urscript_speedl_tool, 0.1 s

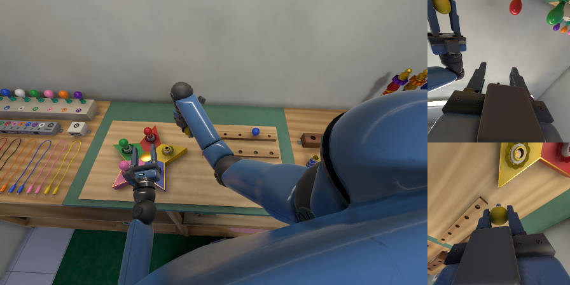R -110 691 526, 0 100 0, -82 0 57, 38. L -253 605 377, -18 -6 98, -98 3 -18, 54. Base. Camera 1618, 0 83 56, 100 0 0

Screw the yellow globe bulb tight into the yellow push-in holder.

speedl(in_tool([0.129, 0.119, 0.009, -0.07, 0.03, -1.55]), a=5) # right
rq_move(178) # right
speedl(in_tool([0.250, -0.145, 0.046, -0.08, 0.61, -0.04]), a=5) # left
rq_move(108) # left
set_base([0.000, 0.000, 0.00])
